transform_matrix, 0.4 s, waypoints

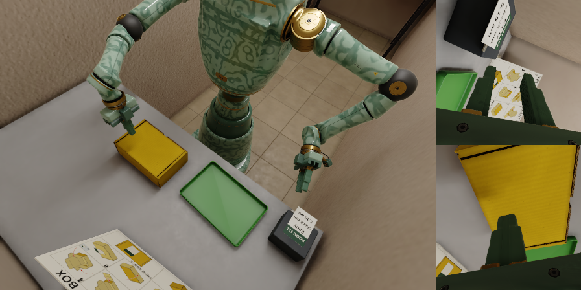R 583 -72 163, 1 26 -97, -100 0 -1, 0. L 354 515 132, 92 32 -25, 19 20 96, 31. Base. Camera 833 430 876, -48 -27 -84, -61 79 9
right matrix: 0.005 -1.000 0.007 0.583 -0.966 -0.003 0.257 -0.072 -0.257 -0.008 -0.966 0.163; gripper: 0.000
left matrix: -0.354 0.191 0.916 0.354 0.927 0.201 0.316 0.515 -0.124 0.961 -0.248 0.132; gripper: 0.031
base: 0.000 0.000 0.000

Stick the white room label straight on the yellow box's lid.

left matrix: -0.328 0.206 0.922 0.336 0.942 -0.003 0.335 0.571 0.072 0.979 -0.193 0.128
